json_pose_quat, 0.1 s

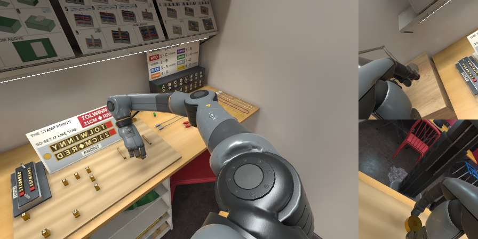R 523 -315 960, 1 0 -100, -94 34 0, 12, tips 17 26 123, 25 65 125, 6 45 65, -13 42 58. L 569 208 1302, 0 0 -100, -100 0 0, 96, tips 17 13 122, 29 -106 123, 6 -107 125, -18 -107 121. Base. Head -51 38. Camera 105 -67 1494, 50 -61 -61, -78 -63 0
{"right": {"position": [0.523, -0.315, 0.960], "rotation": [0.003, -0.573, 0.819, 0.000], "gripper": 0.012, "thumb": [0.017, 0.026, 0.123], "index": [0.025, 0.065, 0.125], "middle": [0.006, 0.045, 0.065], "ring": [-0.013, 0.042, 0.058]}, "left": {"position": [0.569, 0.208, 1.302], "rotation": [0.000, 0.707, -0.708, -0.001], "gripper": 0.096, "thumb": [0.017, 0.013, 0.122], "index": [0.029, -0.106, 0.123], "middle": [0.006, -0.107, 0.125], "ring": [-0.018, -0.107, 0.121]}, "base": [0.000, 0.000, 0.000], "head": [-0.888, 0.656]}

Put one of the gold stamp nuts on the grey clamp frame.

{"right": {"position": [0.516, -0.321, 0.988], "rotation": [-0.001, -0.701, 0.713, 0.000], "gripper": 0.000, "thumb": [0.018, 0.036, 0.121], "index": [0.024, 0.054, 0.122], "ring": [-0.013, 0.042, 0.057]}, "head": [-0.886, 0.656]}
